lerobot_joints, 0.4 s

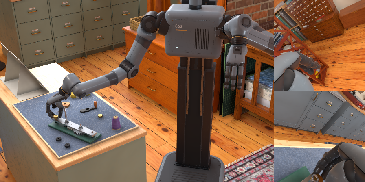R joints 1 23 28 82 -12 -72 59, 414 -668 71, 0 0 -100, 10 -99 0, 22, tips 16 27 124, 25 66 125, 6 66 123, -14 43 56. L joints 43 65 -19 129 59 -98 53, 562 216 436, 0 1 -100, -100 1 0, 96, tips 17 13 122, 29 -106 123, 6 -107 125, -18 -107 121. Torso joints 721. Base. Camera 1977 252 1094, -85 -26 -45, -27 96 -3
{"right_j1.pos": 1.4, "right_j2.pos": 22.5, "right_j3.pos": 28.3, "right_j4.pos": 81.7, "right_j5.pos": -11.6, "right_j6.pos": -72.4, "right_j7.pos": 59.3, "right_grip.pos": 23, "right_thumb_x.pos": 16.3, "right_thumb_y.pos": 27.2, "right_thumb_z.pos": 123.6, "right_index_x.pos": 25.3, "right_index_y.pos": 66.5, "right_index_z.pos": 124.6, "right_middle_x.pos": 5.6, "right_middle_y.pos": 65.6, "right_middle_z.pos": 123.5, "right_ring_x.pos": -13.5, "right_ring_y.pos": 42.6, "right_ring_z.pos": 56.4, "left_j1.pos": 42.7, "left_j2.pos": 64.6, "left_j3.pos": -18.7, "left_j4.pos": 128.9, "left_j5.pos": 58.6, "left_j6.pos": -97.8, "left_j7.pos": 53.4, "left_grip.pos": 100, "left_thumb_x.pos": 16.9, "left_thumb_y.pos": 12.7, "left_thumb_z.pos": 122.0, "left_index_x.pos": 29.1, "left_index_y.pos": -106.0, "left_index_z.pos": 123.5, "left_middle_x.pos": 5.6, "left_middle_y.pos": -106.9, "left_middle_z.pos": 124.6, "left_ring_x.pos": -18.0, "left_ring_y.pos": -107.0, "left_ring_z.pos": 121.0, "t1.pos": 720.6, "forward.pos": 0.0, "left.pos": 0.0, "turn_left.pos": 0.0}

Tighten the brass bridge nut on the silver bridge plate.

{"right_j1.pos": -12.5, "right_j2.pos": 34.8, "right_j3.pos": 26.2, "right_j4.pos": 87.4, "right_j5.pos": 30.9, "right_j6.pos": -54.3, "right_j7.pos": 10.2, "right_grip.pos": 28, "right_thumb_x.pos": 16.3, "right_thumb_y.pos": 25.2, "right_thumb_z.pos": 123.6, "right_index_x.pos": 25.2, "right_index_y.pos": 67.9, "right_index_z.pos": 124.4, "right_middle_x.pos": 5.6, "right_middle_y.pos": 68.6, "right_middle_z.pos": 123.5, "right_ring_x.pos": -13.5, "right_ring_y.pos": 41.6, "right_ring_z.pos": 58.0, "left_j1.pos": 42.7, "left_j2.pos": 64.5, "left_j3.pos": -18.8, "left_j4.pos": 128.7, "left_j5.pos": 58.5, "left_j6.pos": -97.7, "left_j7.pos": 53.3, "left_grip.pos": 100, "left_thumb_x.pos": 16.9, "left_thumb_y.pos": 12.7, "left_thumb_z.pos": 122.0, "left_index_x.pos": 29.1, "left_index_y.pos": -106.0, "left_index_z.pos": 123.5, "left_middle_x.pos": 5.6, "left_middle_y.pos": -106.9, "left_middle_z.pos": 124.6, "left_ring_x.pos": -18.0, "left_ring_y.pos": -107.0, "left_ring_z.pos": 121.0, "t1.pos": 720.6, "forward.pos": 0.1, "left.pos": 0.0, "turn_left.pos": 0.0}
